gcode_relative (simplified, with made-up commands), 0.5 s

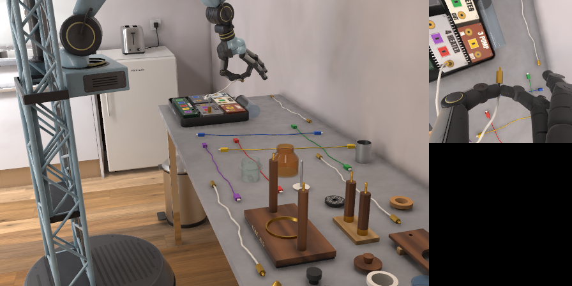R 665 -11 204, 35 6 -94, 78 -57 26, 0, tips 0 -12 159, 30 94 176, 0 7 162, -30 95 176. Base. Camera -250 -1659 599, 41 85 -33, 90 -44 -3

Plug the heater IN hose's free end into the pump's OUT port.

G91 G1 X-1.1 Y52.7 Z-11.9 A-10.3 B5.0 C15.2 S0.0
